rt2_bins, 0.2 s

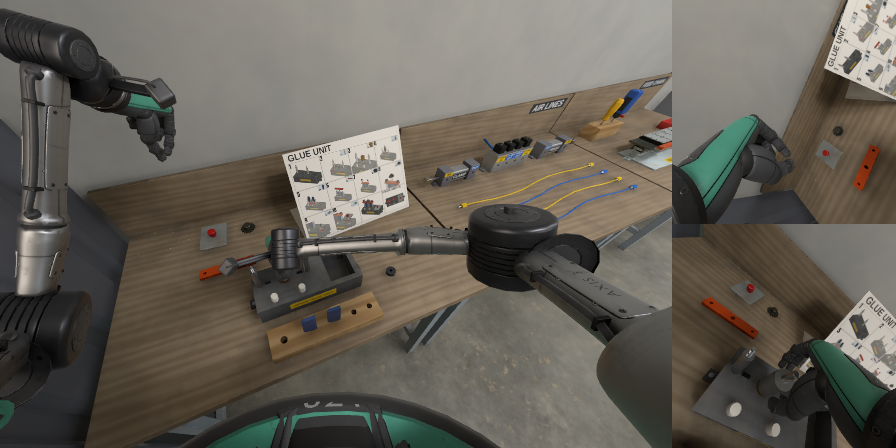R 432 127 125, 0 1 -100, 94 34 1, 47, tips 15 16 125, 23 78 126, 7 78 126, -10 41 62, -21 39 57. L 520 320 401, 3 26 -97, -99 14 0, 0, tips 15 -38 124, 16 -56 125, 7 -43 75, -10 -40 66, -22 -39 60. Base. Head -2 47. Camera 82 -2 658, 68 -2 -74, -3 -100 0

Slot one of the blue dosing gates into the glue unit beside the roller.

0 128 128 130 128 128 128 128 128 128 128 128 128 128 128 128 128 128 128 129 128 128 129 128 128 128 128 128 128 255 128 128 128 128 128 128 128 128 128 128 128 128 128 128 128 128 128 128 128 128
